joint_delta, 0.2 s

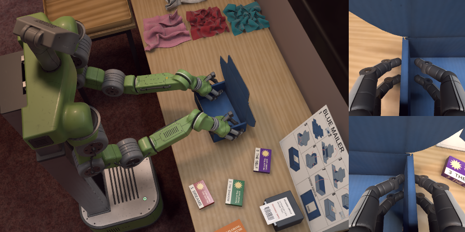R joints -11 -17 64 53 8 -66 112, 655 -125 793, 71 -2 -71, 10 -99 12, 4, tips 19 -9 146, 18 11 146, -18 8 146, -18 -12 145. L joints -17 -19 73 47 2 -77 135, 627 109 799, 64 13 -76, 9 -99 -9, 23, tips 19 21 146, 18 -18 146, -18 -16 145, -18 23 145. Torso joints 611. Base. Camera 322 -907 2398, 4 50 -86, 97 -24 -9

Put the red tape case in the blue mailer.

R503489461508468583481496t500515493i500478489m500479489r500517492 L511511540483571423506508t500503500i500495500m500494501r500503501 T499 B500500500
